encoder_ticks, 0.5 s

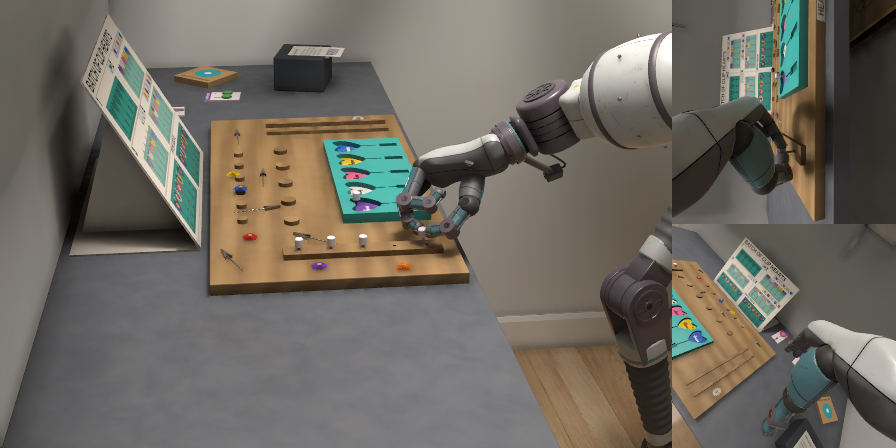R joints 26 143 -35 123 -22 7 153, 537 -547 283, 0 0 -100, 100 0 0, 119, tips 21 -14 152, 30 130 154, 6 130 155. L joints 112 48 -116 117 1 -48 40, 750 131 47, 68 30 -67, -46 88 -7, 0, tips 24 -43 134, 27 -68 136, 9 -54 84. Torso joints 442. Camera 1542 1374 696, -43 -81 -40, -88 47 0
2346,3672,1651,3447,1799,2123,3784,119,21,-14,152,30,130,154,6,130,155,3325,2591,723,3376,2058,1502,2498,0,24,-43,134,27,-68,136,9,-54,84,442

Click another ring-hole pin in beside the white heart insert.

2346,3672,1651,3447,1799,2123,3785,119,21,-14,152,30,130,154,6,130,155,3326,2594,723,3380,2059,1500,2496,0,25,-45,132,28,-65,135,9,-55,84,442
